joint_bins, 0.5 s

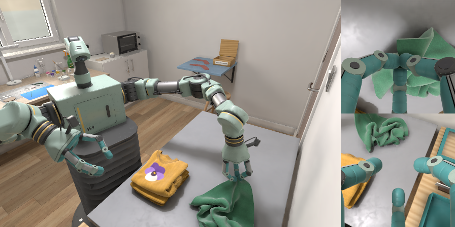R joints 113 59 -83 135 -120 68 -31, 467 -130 1091, 64 53 -56, 33 -85 -42, 45, tips 0 -31 147, 26 15 147, -26 16 147. L joints 104 32 -105 67 -114 96 14, 658 268 913, 20 5 -98, 97 16 20, 1, tips 0 9 143, 6 -2 142, -10 -3 142. Torso joints 252. Base. Camera 907 -240 1483, -67 55 -50, 65 76 -2

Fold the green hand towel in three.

128 128 128 128 128 128 128 81 128 128 128 128 128 128 128 128 128 149 141 129 159 124 120 86 21 128 128 128 128 128 128 128 128 128 128 128 128 128
